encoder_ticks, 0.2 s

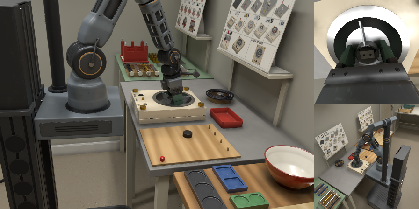R joints -17 22 133 -13 14 26, 412 99 56, 21 1 -98, 5 -100 0, 65. Torso joints 547. Base. Camera 111 -964 501, 19 90 -40, 98 -19 5
1853,2294,3561,1904,2204,2346,65,547,0,0,2048

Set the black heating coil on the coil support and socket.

1853,2293,3561,1905,2204,2346,70,547,0,0,2048
